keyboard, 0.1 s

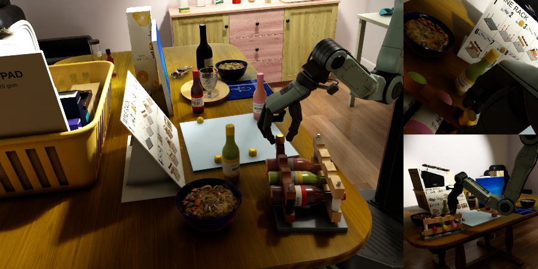R 198 525 940, 1 100 1, -100 1 4, 30, tips 19 32 149, 31 81 150, 8 82 150, -13 48 80. Base. Camera 666, -3 47 88, 100 6 0

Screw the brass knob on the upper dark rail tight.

> s1 q8 x17 thumb 0 3 0 middle 0 -4 0
